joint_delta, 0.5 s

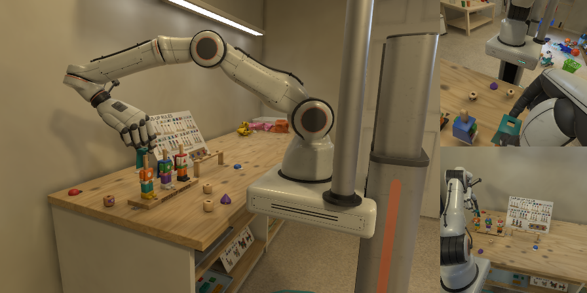R joints -23 51 56 -69 156 143, 575 161 201, 0 -38 -93, -100 -1 0, 17, tips 22 40 176, 22 93 178, 9 64 89, -14 60 80, -31 60 73. Torso joints 491. Base. Camera -113 870 415, 47 -86 -21, -88 -48 0

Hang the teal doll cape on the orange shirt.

R495484541598375631485t501512497i501489497m500500500r500500500l501500500 B500500500
